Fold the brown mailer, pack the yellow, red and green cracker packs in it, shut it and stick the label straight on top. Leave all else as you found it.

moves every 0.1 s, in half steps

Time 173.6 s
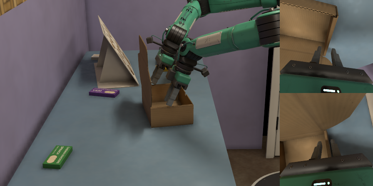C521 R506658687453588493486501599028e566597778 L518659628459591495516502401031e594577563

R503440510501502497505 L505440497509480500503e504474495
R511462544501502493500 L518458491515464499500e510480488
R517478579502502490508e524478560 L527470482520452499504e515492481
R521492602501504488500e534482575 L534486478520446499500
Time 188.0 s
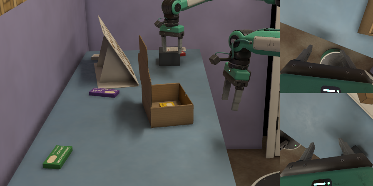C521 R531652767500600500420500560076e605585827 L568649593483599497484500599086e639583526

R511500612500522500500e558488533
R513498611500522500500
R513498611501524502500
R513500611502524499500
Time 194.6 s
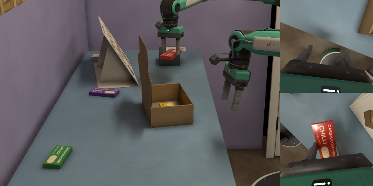C521 R528648744501600499410501543055e590585815 L568650593483599497484500599086e639583526

R494498388501478502500
R492498389498478501500
R492496389498478501500
R492496389500478500500e443502417
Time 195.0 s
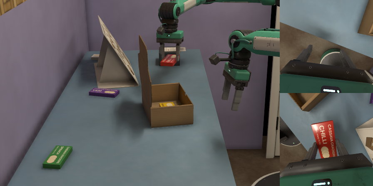C521 R526648720500600500404500529055e576587800 L568650593483599497484500599086e639583526

R492498389500478500500e445496411
R492500389498478501500
R493500391498478501500
R492494389498478501500
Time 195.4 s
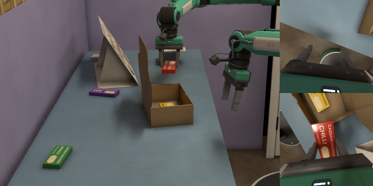C521 R524648697500600500401501513055e566587781 L568650593483599497484500599086e639583526

R492498389500480500500
R492498389500480500500e469500392
R493500391500478500500e475498391
R493506395499478503500
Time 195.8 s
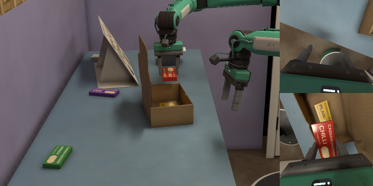C521 R522648673501600500400501497055e559587759 L568650593483599497484500599086e639583526

R493516409499480503500
R497532443498486501500
R499542480
R501530502498498501500
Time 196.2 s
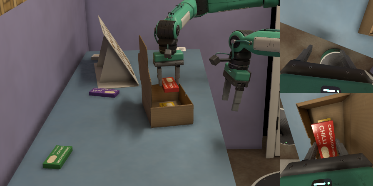C521 R521655660501600500401501487055e558591746 L568650592483599497484500599086e639583526

hold
hold
hold
R502526504
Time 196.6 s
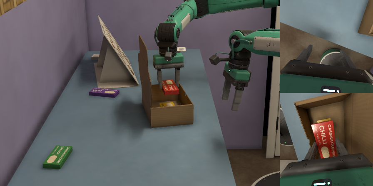C521 R521656660500600500401500486055e558592746 L568650593483599497484500599086e639583526

R502556504
R502582504e505540484
R501584502e506540481
R502566504e504530487
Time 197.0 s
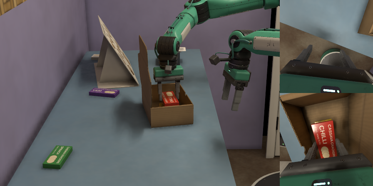C521 R521671660500600500401500487055e559599744 L568650593483599497484500599086e639582526

R502542504500500500517e505522493
R501516502
hold
hold
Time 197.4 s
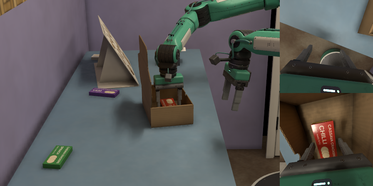C521 R521677660501600500401500487072e560602743 L568650593483599497484500599086e639583526

hold
hold
R502482504 L502476504
R502466504 L504454507
R501448502 L509436529
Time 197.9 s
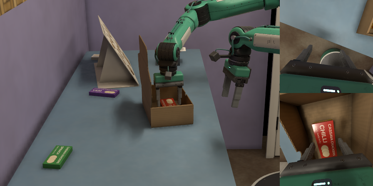C521 R521674660501600500401501487072e560600744 L568645593483599497484500599086e639581526

R501436502 L513434556
R501426502 L515434576498500501500
R502428504 L516438582
R502430504500506500500 L517438584e434468539
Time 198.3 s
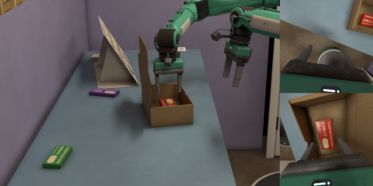C521 R521660660500600499401500487072e558594746 L571632607483598497484501599086e629577530

R506438512499514503503 L518440583e436460542
R516450544497530504500e501472549 L518440583e436462547
R526466576497546504500 L518442583
R531476594497556506500 L516450582
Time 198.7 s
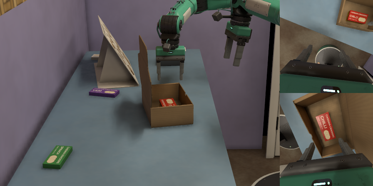C521 R524649668498600499400498507075e559588756 L574619624483598497484500599086e616569539

R536484599497558506504 L514468574
R536486599496558505500 L511500546
R535486597496558505500e534494600 L504526516
R534486595496558505500e538492595 L503524501
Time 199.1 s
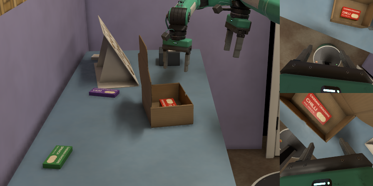C521 R531647689493600497412495548079e565587779 L575618634483598496484501599086e608567546

R536484596496558505504e544492592
R537484598495556503500e550496591 L503500501
R535484597493556504500e556494590
R532486596493558504500
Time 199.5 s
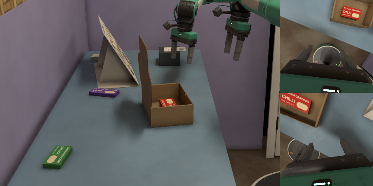C521 R537644706489599497435495576083e576585799 L576620634483598497484500599086e608568546

R534486595493558504504 L502498499
R535492592493556504500
R531502585493552504500
R520524555495536503500
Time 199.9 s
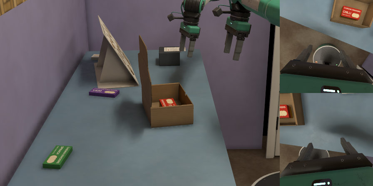C521 R544642728484599497476499597087e591585816 L576620634483598497484500599086e608568546

R508538520496520502500
R503530501
R501510497
hold
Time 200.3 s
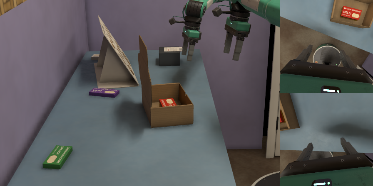C521 R545648731483598497485501599087e593588818 L575620634483598497484500599086e608568546

hold
hold
hold
R501500497
hold
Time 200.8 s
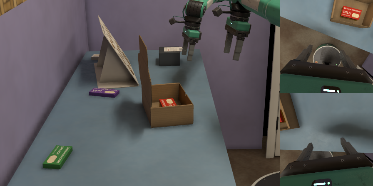C521 R545648731483598497484501599087e593588818 L575620634483598497484500599086e608568546

hold
hold
B502502497
B510507486
R501498497 B521514470
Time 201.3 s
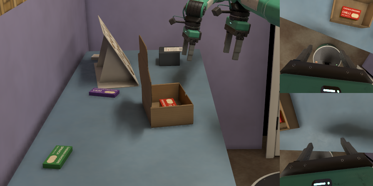C521 R545648732482598497486501599087e594588818 L574619635483598497485501599086e605568546

B533520455
B542525442
B548529433
B551531428
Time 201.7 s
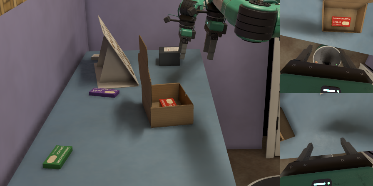C521 R539648741483598500502500600087e601588818 L552620641483599500501500600086e570568549

B552531427
B550530429
B546527436
B538523447
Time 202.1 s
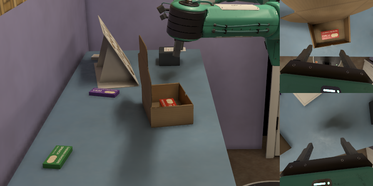C521 R535648754483598503522500598087e612588817 L527620653483599503522500598086e526568560

B529518460
B517511475
hold
hold
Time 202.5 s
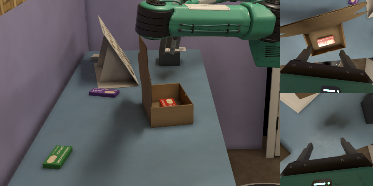C521 R533648760483598505530500595087e616588817 L518620660484599505529500596086e509568567

hold
hold
hold
hold
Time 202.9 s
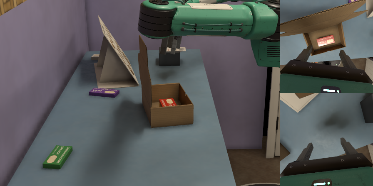C521 R534648760483598505530501595087e615588817 L518620660483598505529501596086e509568567

hold
hold
hold
hold
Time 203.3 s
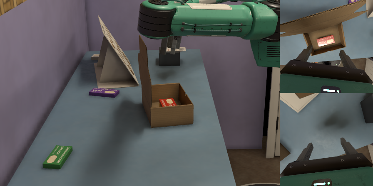C521 R534648760483598505530501595087e615588817 L519619660483598505529500596086e509568567

L502474495500502500500
L503452485498508501500
L508460446497518499500
L510486407495526498500
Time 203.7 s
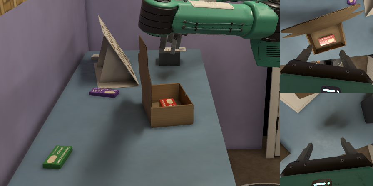C521 R534648760483598505530501595087e615588817 L519613656484599505535502594086e511565562

L505502385495530498500
L498508384494530497500
L478510392494532497500e572524392
L456510403494534497500e573518406
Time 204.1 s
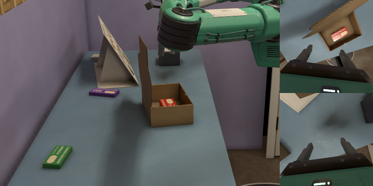C521 R534648760483598505530500595087e615588817 L518614632487599504556504583086e525570538

L432510418495534498500
L415512432496532497500
L405512439496530497500
L403510444496530497500
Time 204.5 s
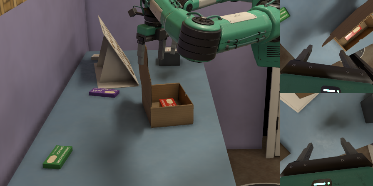C521 R534648760483598505530501595087e615588817 L503617618490599505572504570086e535574526

L403510444496530500500
L403510444496530500500
L404510446497530499500
L403510447497530499500e488500511
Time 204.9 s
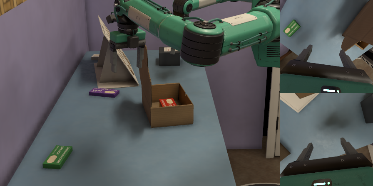C521 R534648760483598505530500595087e615588817 L480620604493600504586504550086e536576525

L400510446497530499500e481500516
L403510447496530500500e473502526
L403510447496532500500e470502529
L403510447496532500500e463498537
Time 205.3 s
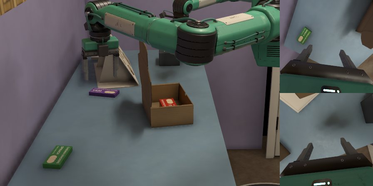C521 R534648760483598505530500595087e615588817 L460623592496600503595503530086e532576529

L400510446497530499500
L401510448497530499500
L403518449496530500500
L407530451496530500500
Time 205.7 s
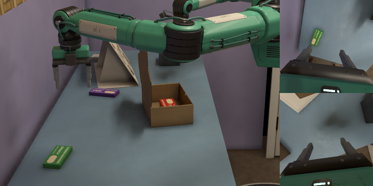C521 R534648760483598505530500595087e615588817 L439626580498600502600502508086e524577538

L420554458498528501500
L437578470498526501500
L459596483498520501500e468534551
L477606494498514501500e475540542
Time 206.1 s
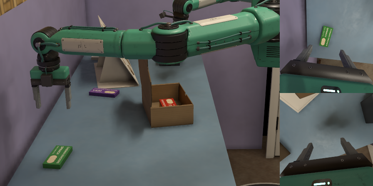C521 R534648760483598505530500595087e615588817 L425642572500600501599500490086e516582549

L491610500498512501500e485546532
L499610503498510501500e488552529
L502592504498506501500e492544527
L502570504500504500500e492534527
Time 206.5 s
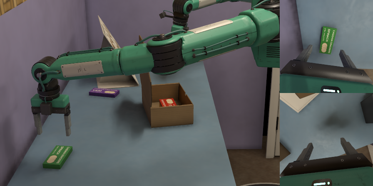C521 R534648760483598505530500595087e615588817 L424664572500600500598500483086e515592554

L502534504
L504510503
L503496501
hold
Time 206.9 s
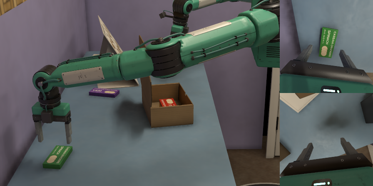C521 R534648760483598505530500595087e615588817 L424669572500600501598500482086e514594555

L503500501
L504514500
L506530499
L506548499500498500500
